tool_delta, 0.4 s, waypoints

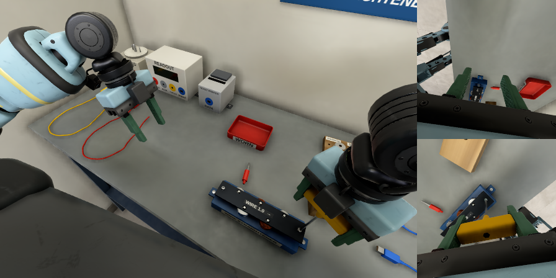R 193 336 112, 0 100 -2, 46 -2 -89, 75. L -139 329 315, 29 94 -18, 52 1 86, 56. Base. Camera 485, 0 76 65, 100 0 0

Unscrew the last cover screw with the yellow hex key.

R500500507500500525488 L500500500 B500500500
